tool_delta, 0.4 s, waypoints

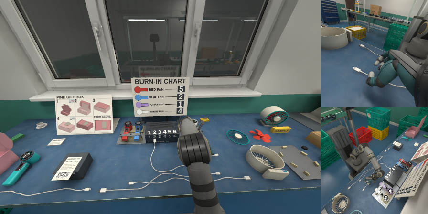R 294 560 410, 56 82 12, 22 0 -98, 12, tips 14 22 91, 14 57 92, 5 37 62. Base. Camera 617, 0 53 85, 100 0 0

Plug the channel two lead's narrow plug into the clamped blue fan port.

R516510571499500503499t500500500i499500500m500500499 B500500500
